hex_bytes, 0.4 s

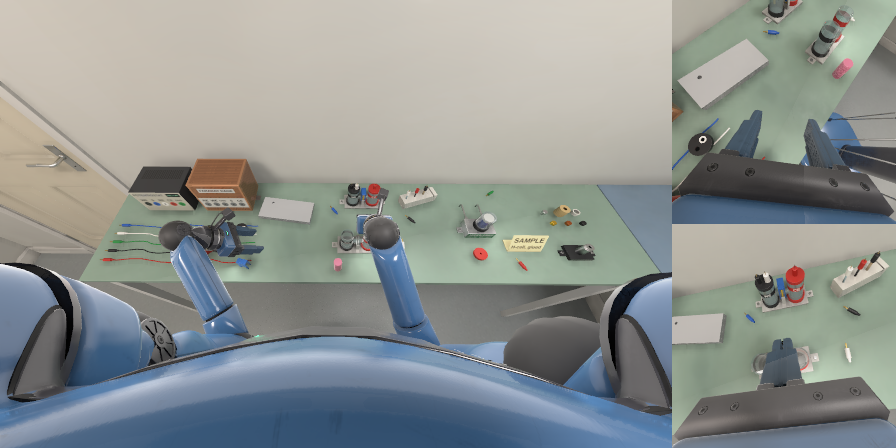R 106 636 393, 1 76 65, 100 0 -1, 2. L -265 673 332, 56 77 32, 48 1 -87, 60. Base. Camera 832, 0 86 51, 100 0 0

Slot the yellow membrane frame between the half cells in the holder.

800800800800800800FFF8008008008008008005C57F677F861
